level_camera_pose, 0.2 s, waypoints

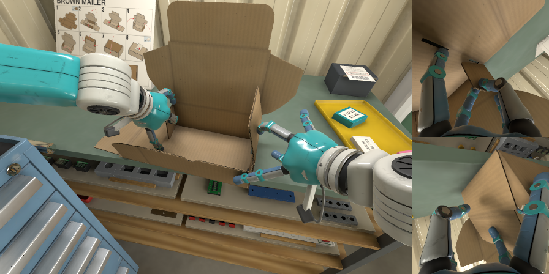R 125 260 267, -36 45 82, -57 -80 19, 51, tips 0 -33 123, 98 0 107, 0 31 123, -92 0 112. L -96 288 382, 22 75 63, -95 1 32, 0, tips 0 5 121, 74 0 122, 0 -5 123, -48 0 123. Base. Head 9 42. Camera 351, 0 67 74, 100 0 0
R531565317464545582443420519051t500500500i500500500m500500500r500500500 L476572346522575563405501532000t500500500i500500500m500500500r500500500 B500500500 E500500

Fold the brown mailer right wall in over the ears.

R527564321461544581447417520053i499500501m500503501r496500496 L476574346522573564405500532001t500478483i502500499m500533470r499500500
